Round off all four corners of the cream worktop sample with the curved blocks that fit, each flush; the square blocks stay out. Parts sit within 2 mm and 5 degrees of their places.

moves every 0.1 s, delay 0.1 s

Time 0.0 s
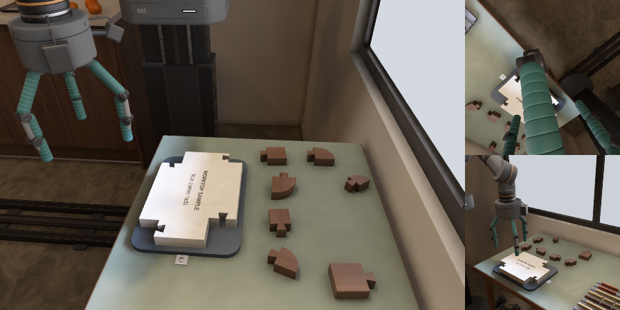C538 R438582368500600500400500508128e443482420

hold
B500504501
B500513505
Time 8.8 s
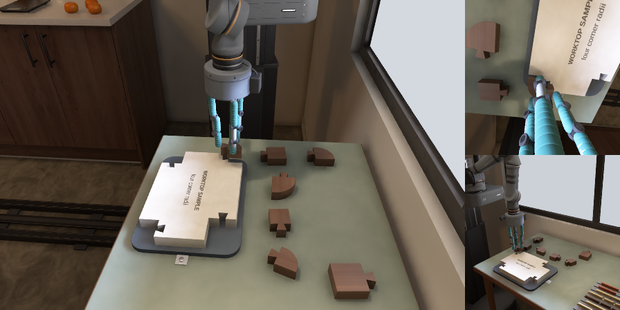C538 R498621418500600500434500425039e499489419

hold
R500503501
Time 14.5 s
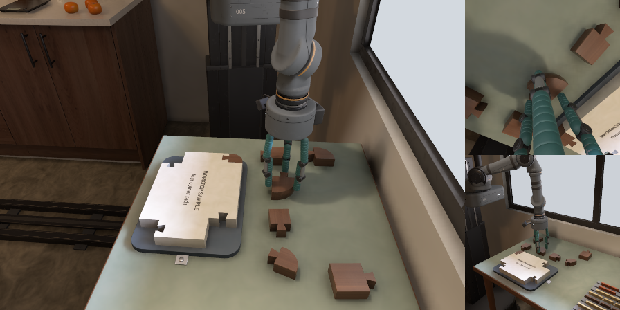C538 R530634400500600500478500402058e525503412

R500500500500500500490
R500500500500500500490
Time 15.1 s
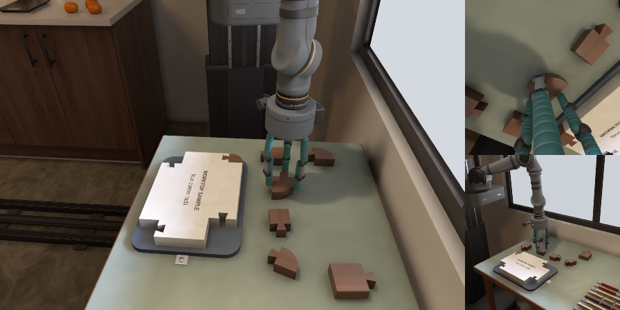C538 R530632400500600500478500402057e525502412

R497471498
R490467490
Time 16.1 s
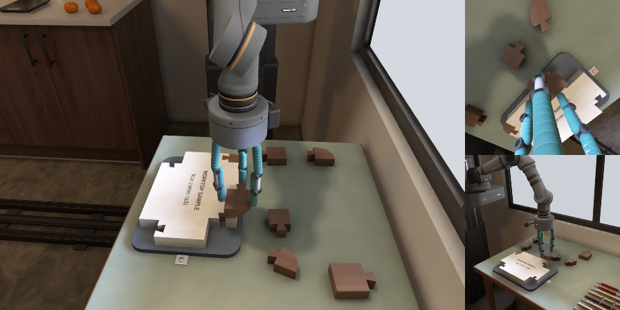C538 R499619369500600501480501402057e498501407

R482506482
R492503491
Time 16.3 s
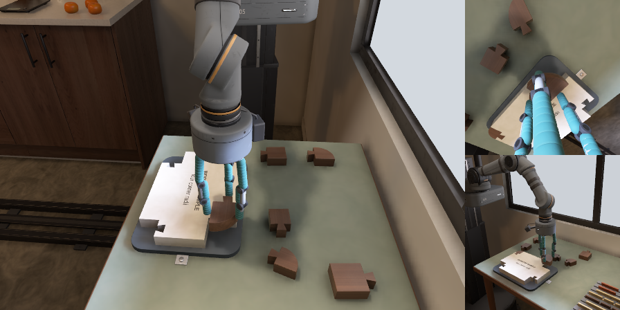C538 R494621365500600501480501402057e495505405

hold
R500500499
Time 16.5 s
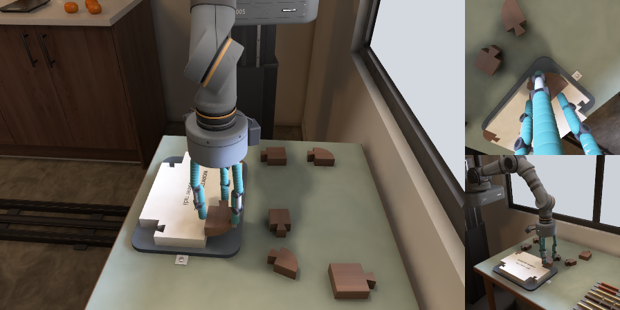C538 R493621364500600500480500402057e495506405

hold
hold
R499503501
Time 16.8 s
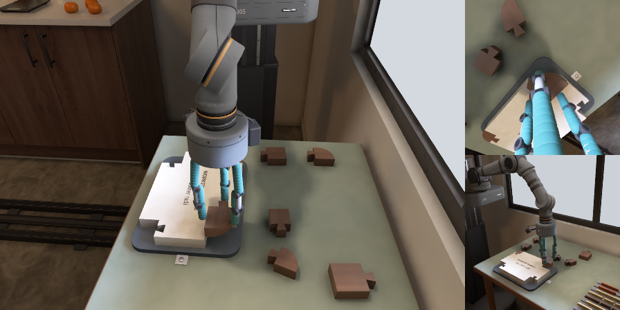C538 R493621364500600500480500402057e495506405

R498505501
R498506501
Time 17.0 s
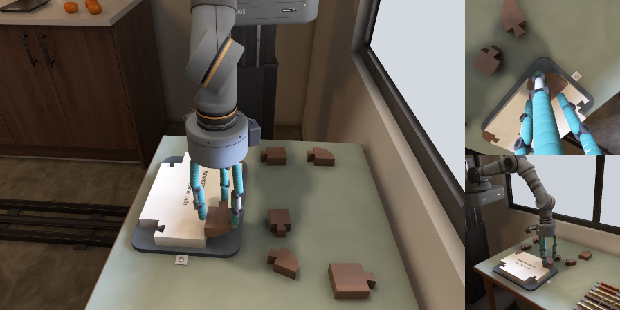C538 R493622364500600500480500402057e494506405

R500506500
R500506500
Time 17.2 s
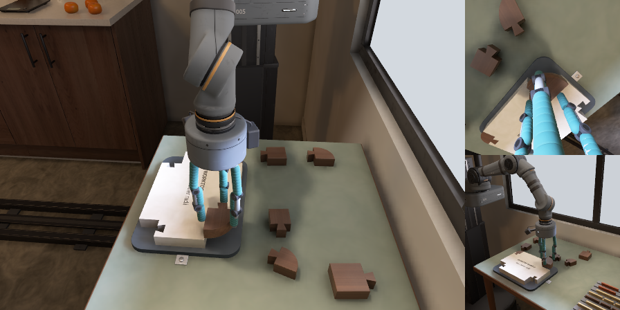C538 R493623364500600500480500402057e494507405

R500505500
R500503500
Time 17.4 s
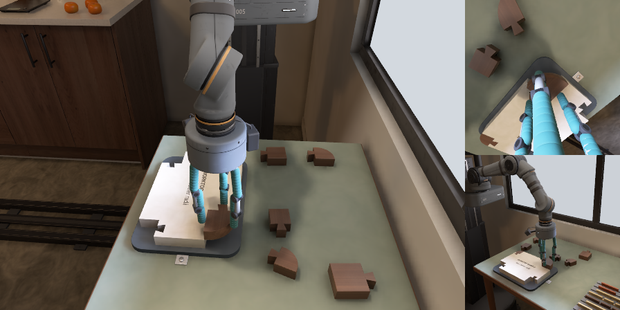C538 R493625364500600500480500402057e494508404

hold
hold
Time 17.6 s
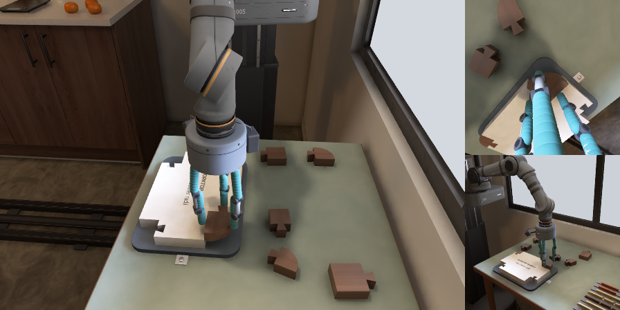C538 R493625364500600500480500402057e494508404

R500504500
R500508500
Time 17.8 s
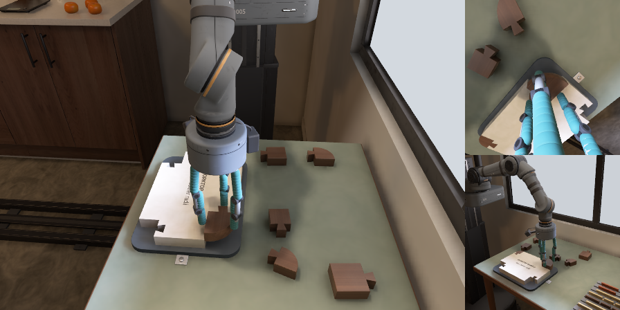C538 R493626364500600500480500402057e494509404

R500509500
R500507500
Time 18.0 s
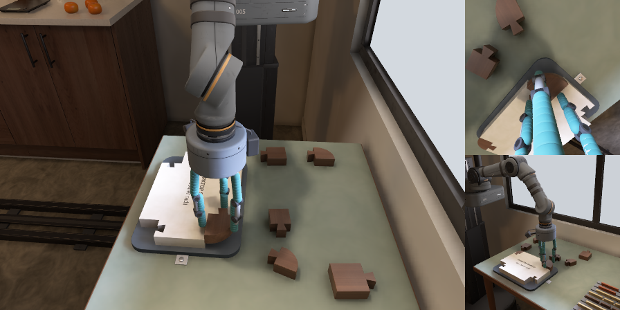C538 R493628364500600500480500402057e494511404

hold
R500501500
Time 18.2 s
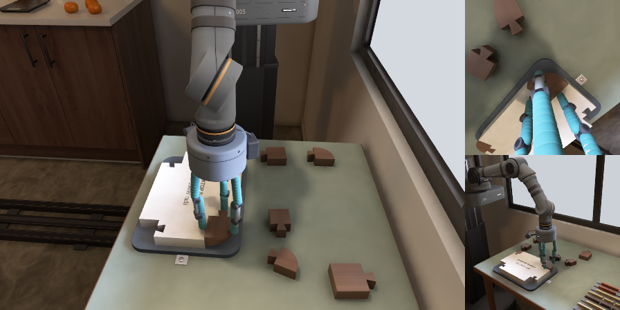C538 R493629364500600500480500402057e494511404

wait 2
R500500500500500500510
R500500500500500500508
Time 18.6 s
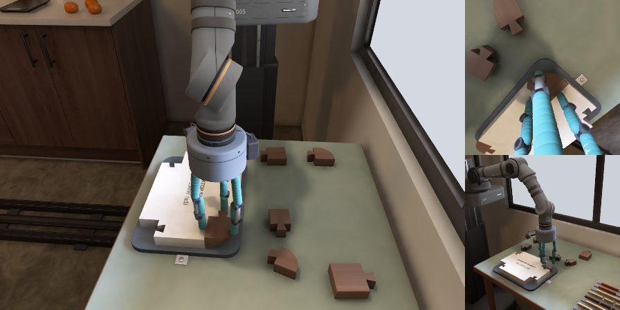C538 R493629364500600500480500402057e494511404

hold
hold
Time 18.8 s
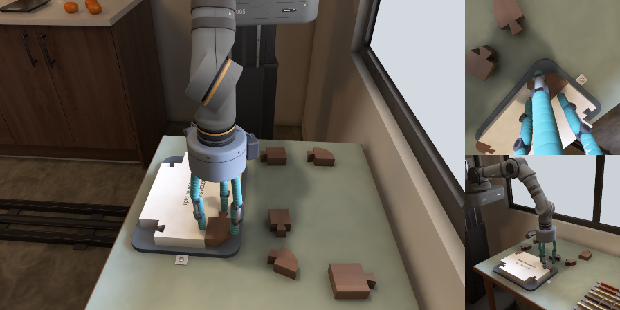C538 R493629364500600500480500402065e494511404

hold
hold
R500495500500500500491
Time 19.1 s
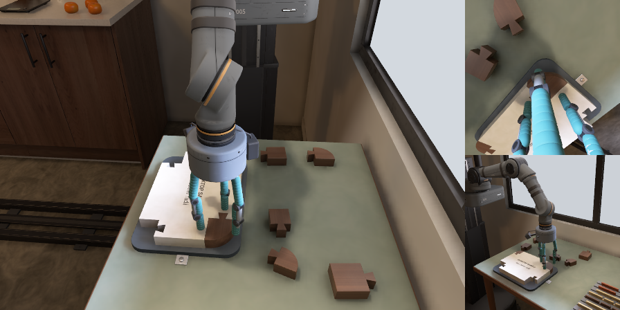C538 R493629364500600500480500402066e494511404

R500489500500501500500
R503482498500503500500
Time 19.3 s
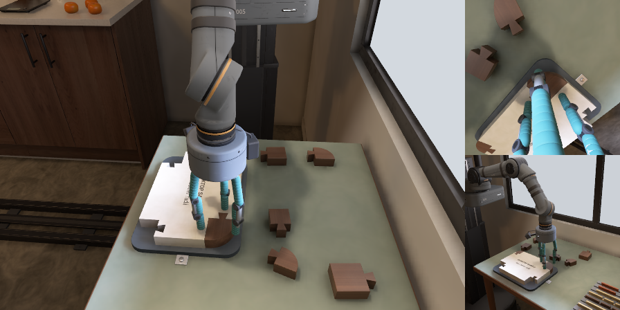C538 R493627364500600500480500402059e494510404

R508478495500507500500
R520483488500517500500
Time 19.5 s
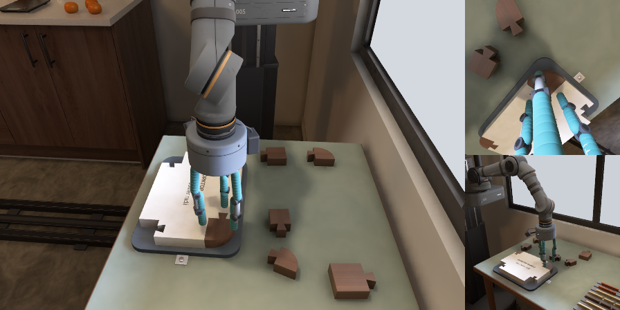C538 R494623364500600500477500403057e496506405

R532492480500528500500
R541501474501534500500
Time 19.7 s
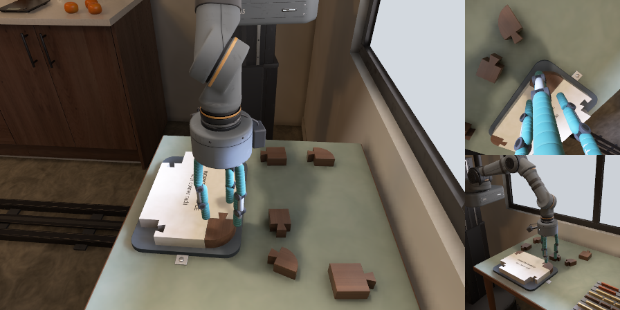C538 R499620361500600499462500408057e501507404

R543506473501537500500
R540510474500536500500
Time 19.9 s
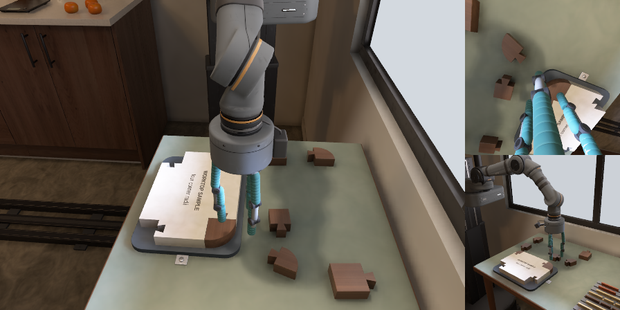C538 R508620355500600501439501421057e508513401

R535511477499532500500
R524509484499522500500
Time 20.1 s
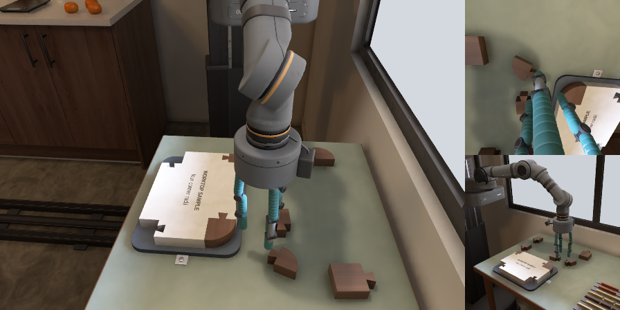C538 R516622350500600501420501440057e514521399

R513506491499511500500
R504503496499504500500
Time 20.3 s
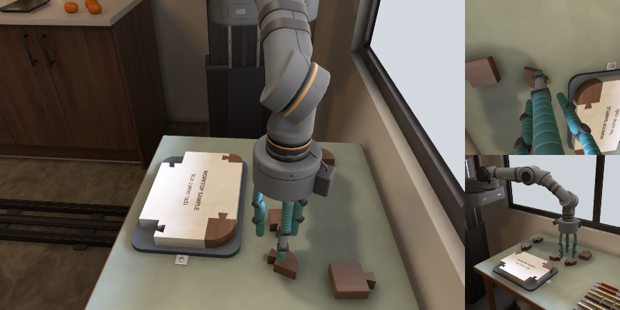C538 R521624347500600501412501452057e517525399

hold
R500500499499500500500
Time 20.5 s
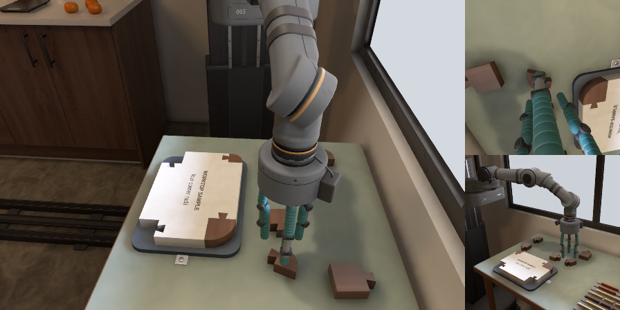C538 R522625347500600501411500454057e517526399

R500500499
hold
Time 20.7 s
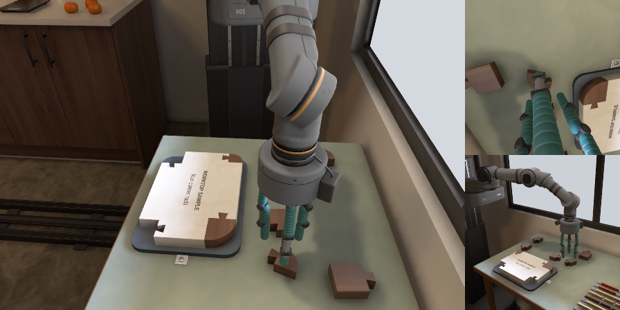C538 R522625347500600500411500454057e517526399

hold
hold
hold
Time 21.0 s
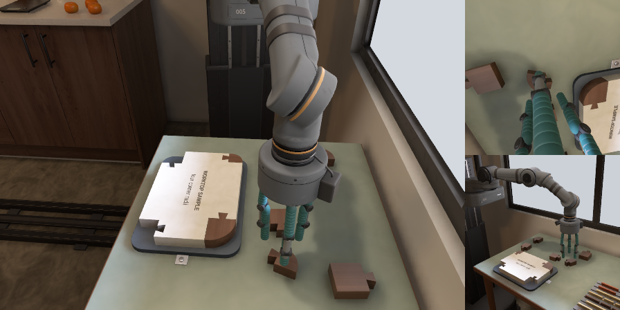C538 R522625346500600500411500454057e517525399

R499500499
hold
hold
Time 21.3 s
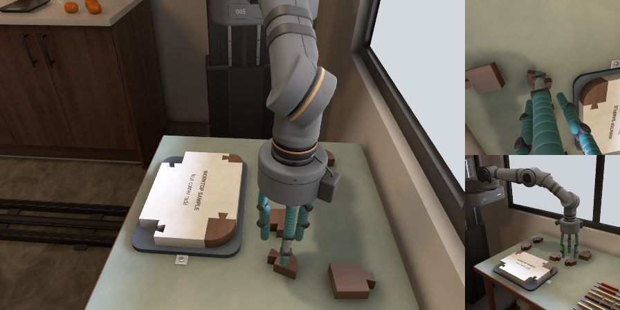C538 R522625346500600500411500454057e517526399

hold
R501508500
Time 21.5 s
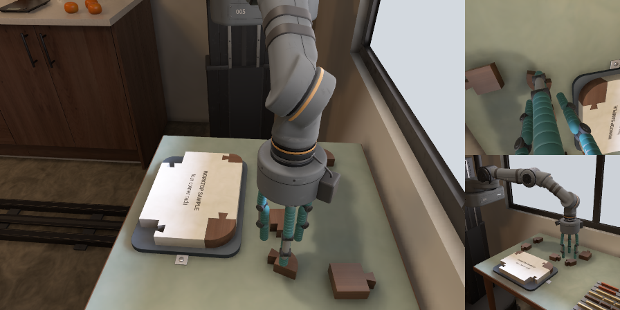C538 R521625346500600500411500454057e517526399

R500515500
R500518500
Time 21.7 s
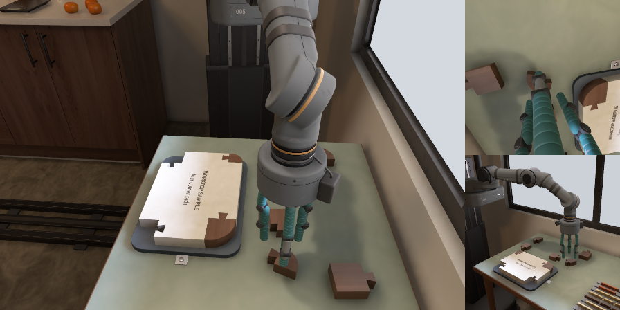C538 R522627346500600500411500454057e517529399

R500515499
R500511500
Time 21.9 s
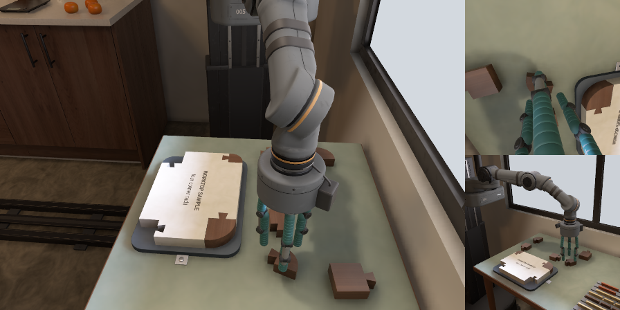C538 R521631346500600500411500454057e517533399

R500508500
hold
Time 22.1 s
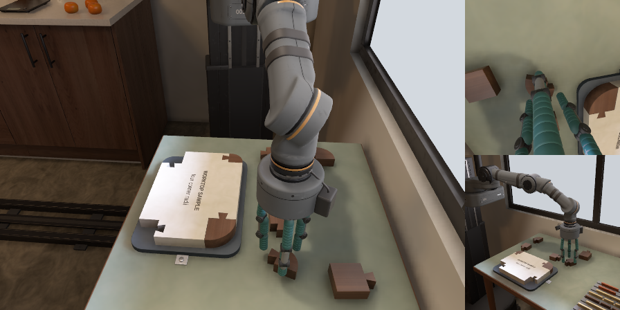C538 R521633346500600500411500454057e517535400

R500501499
hold
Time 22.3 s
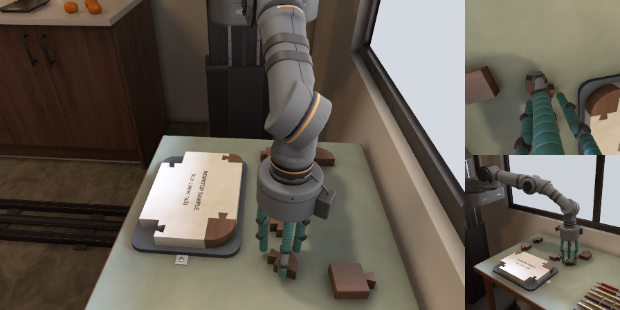C538 R521633346500600500411500454057e517535400

hold
R500500500500500500460
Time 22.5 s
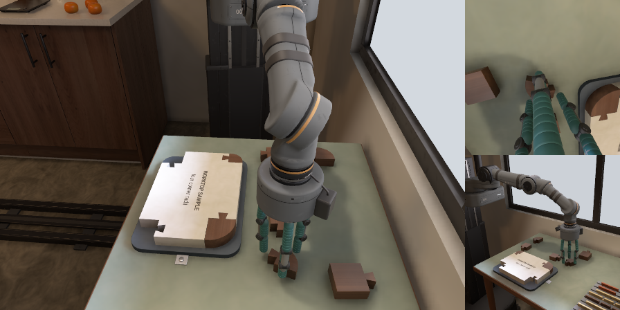C538 R521633346500600500411500454057e517535400

R500500500500500500460
R500500500500500500460
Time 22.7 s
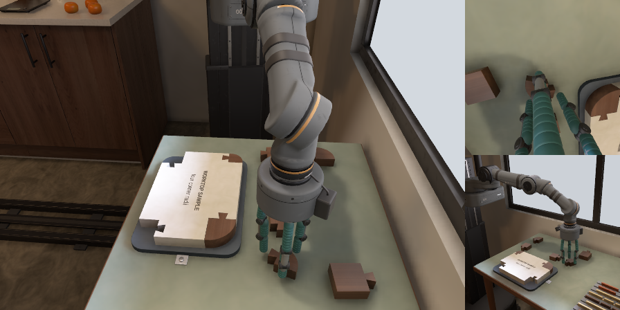C538 R521633346500600500411500454052e517535400

R500500500500501500460
R500500500500501500490
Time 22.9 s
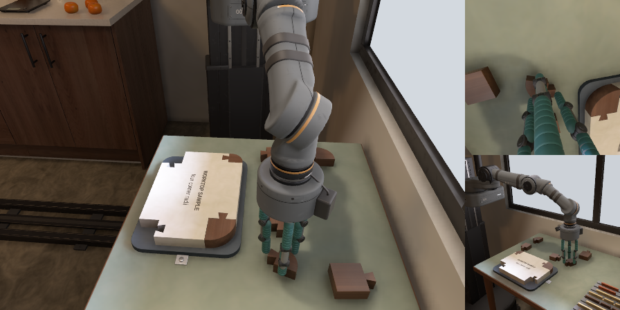C538 R521633346500600500411500454046e517535400

R500500500500500500490
R500500500500499500490
